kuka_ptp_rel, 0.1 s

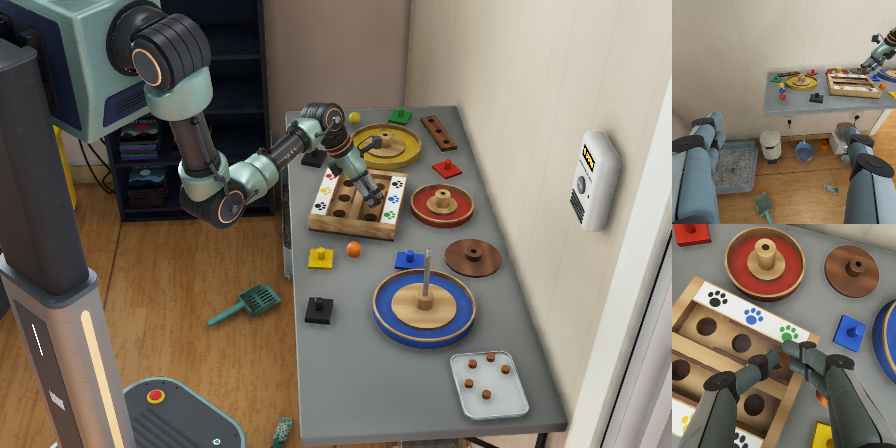R joints 4 0 94 -21 -80 123, 517 -320 88, 32 -36 -88, -56 -82 13, 6, tips 0 -14 146, 12 6 146, -12 13 147. L joints -8 44 85 119 -52 -4, 516 336 197, 61 -72 -34, -78 -62 -8, 126, tips 0 75 145, 12 -74 147, -12 -74 147. Torso joints 883. Base. Camera -692 -1192 1213, 60 49 -63, 63 -78 0

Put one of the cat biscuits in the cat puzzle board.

R: PTP_REL {A1 0.16, A2 -0.40, A3 -1.22, A4 -0.49, A5 0.98, A6 0.41}
R: GRIP(0.0)
